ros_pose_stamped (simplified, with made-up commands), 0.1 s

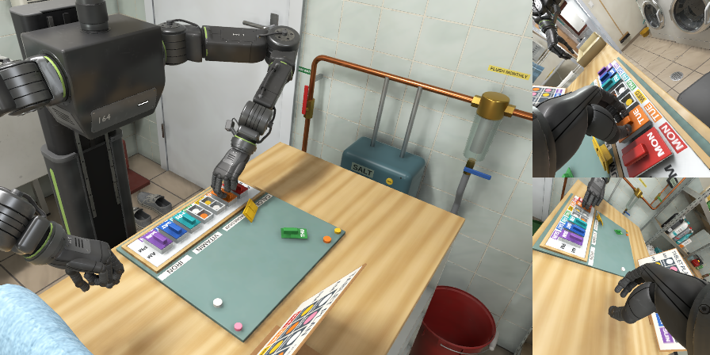R 464 -344 128, 1 0 -100, 50 86 1, 23, tips 12 21 104, 19 57 105, 5 58 106, -9 34 55, -18 33 50. L 381 74 45, -1 0 -100, 1 100 0, 10, tips 13 -28 103, 20 -52 105, 5 -49 104, -9 -34 51, -18 -33 46. Base. Camera 967 -589 699, -47 68 -57, 80 60 5
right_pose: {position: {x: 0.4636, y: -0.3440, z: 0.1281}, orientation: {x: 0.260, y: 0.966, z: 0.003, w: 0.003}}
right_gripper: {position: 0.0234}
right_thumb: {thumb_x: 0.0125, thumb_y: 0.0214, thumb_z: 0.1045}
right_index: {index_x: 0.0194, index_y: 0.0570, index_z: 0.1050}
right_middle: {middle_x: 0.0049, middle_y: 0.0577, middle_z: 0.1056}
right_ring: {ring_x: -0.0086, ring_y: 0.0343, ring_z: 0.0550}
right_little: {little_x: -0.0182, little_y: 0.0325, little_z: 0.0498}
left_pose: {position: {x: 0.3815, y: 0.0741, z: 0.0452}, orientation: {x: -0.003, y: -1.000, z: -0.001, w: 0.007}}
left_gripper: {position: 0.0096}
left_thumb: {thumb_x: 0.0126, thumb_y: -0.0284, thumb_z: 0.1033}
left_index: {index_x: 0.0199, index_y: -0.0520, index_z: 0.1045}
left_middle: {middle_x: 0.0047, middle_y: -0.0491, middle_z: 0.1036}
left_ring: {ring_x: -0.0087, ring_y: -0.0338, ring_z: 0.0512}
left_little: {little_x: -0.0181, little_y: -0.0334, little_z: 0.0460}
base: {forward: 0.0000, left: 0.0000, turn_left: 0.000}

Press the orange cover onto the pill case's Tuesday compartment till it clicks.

right_pose: {position: {x: 0.4656, y: -0.3437, z: 0.1279}, orientation: {x: 0.260, y: 0.966, z: 0.003, w: 0.002}}
right_gripper: {position: 0.0238}
right_thumb: {thumb_x: 0.0126, thumb_y: 0.0214, thumb_z: 0.1045}
right_middle: {middle_x: 0.0049, middle_y: 0.0575, middle_z: 0.1056}
right_ring: {ring_x: -0.0086, ring_y: 0.0343, ring_z: 0.0551}
right_little: {little_x: -0.0174, little_y: 0.0326, little_z: 0.0492}
left_pose: {position: {x: 0.3818, y: 0.0756, z: 0.0440}, orientation: {x: -0.003, y: -1.000, z: -0.003, w: 0.008}}
left_gripper: {position: 0.0000}
left_thumb: {thumb_x: 0.0142, thumb_y: -0.0410, thumb_z: 0.0998}
left_index: {index_x: 0.0189, index_y: -0.0467, index_z: 0.1029}
left_middle: {middle_x: 0.0048, middle_y: -0.0463, middle_z: 0.1022}
left_ring: {ring_x: -0.0087, ring_y: -0.0340, ring_z: 0.0498}
left_little: {little_x: -0.0171, little_y: -0.0344, little_z: 0.0443}
